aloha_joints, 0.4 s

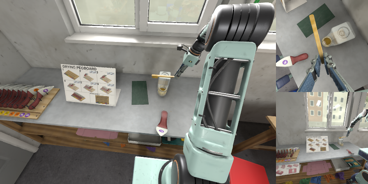R joints 6 38 -11 80 24 65 79, 604 -59 264, 6 25 -97, 97 -24 0, 12. Torso joints 408. Base. Head 6 49. Camera -2 143 762, 66 7 -75, 10 -99 0
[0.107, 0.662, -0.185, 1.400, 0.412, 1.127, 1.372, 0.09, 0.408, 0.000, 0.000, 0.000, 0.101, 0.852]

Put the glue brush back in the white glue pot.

[-0.119, 0.712, -0.312, 1.294, 0.173, 1.168, 1.621, 0.07, 0.408, 0.000, 0.000, 0.000, 0.098, 0.850]
